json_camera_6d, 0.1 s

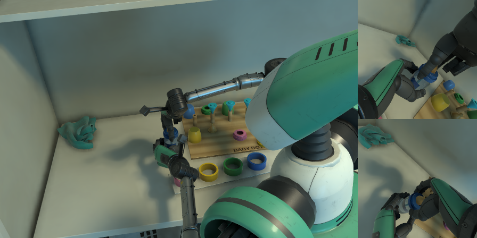R -34 49 1263, 5 81 58, -24 -55 80, 46, tips 15 14 124, 24 73 125, 7 76 125, -10 42 57, -22 41 52. L -27 90 1289, 28 -27 92, 96 10 -26, 46, tips 16 -16 124, 24 -76 125, 7 -77 125, -10 -43 56, -22 -42 51. Base. Camera 883, -6 -82 -57
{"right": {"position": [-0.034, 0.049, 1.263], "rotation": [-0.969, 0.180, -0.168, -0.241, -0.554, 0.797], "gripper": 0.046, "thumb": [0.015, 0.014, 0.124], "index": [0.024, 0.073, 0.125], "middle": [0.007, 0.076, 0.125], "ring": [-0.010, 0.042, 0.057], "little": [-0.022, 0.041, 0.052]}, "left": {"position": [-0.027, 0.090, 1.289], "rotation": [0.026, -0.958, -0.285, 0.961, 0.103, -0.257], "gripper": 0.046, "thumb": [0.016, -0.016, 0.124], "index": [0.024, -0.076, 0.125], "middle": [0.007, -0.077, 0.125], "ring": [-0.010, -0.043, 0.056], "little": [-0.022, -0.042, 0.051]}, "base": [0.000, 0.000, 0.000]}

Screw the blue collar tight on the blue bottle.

{"right": {"position": [-0.033, 0.049, 1.265], "rotation": [-0.972, -0.081, 0.219, 0.225, -0.579, 0.784], "gripper": 0.031, "thumb": [0.016, 0.031, 0.122], "index": [0.023, 0.063, 0.123], "middle": [0.006, 0.066, 0.123], "ring": [-0.011, 0.042, 0.056], "little": [-0.022, 0.042, 0.051]}, "left": {"position": [-0.029, 0.095, 1.292], "rotation": [0.024, -0.961, -0.276, 0.962, 0.097, -0.257], "gripper": 0.031, "thumb": [0.017, -0.061, 0.107], "index": [0.021, -0.052, 0.119], "middle": [0.006, -0.054, 0.118], "ring": [-0.010, -0.043, 0.056], "little": [-0.021, -0.042, 0.051]}, "base": [0.000, 0.000, 0.000]}
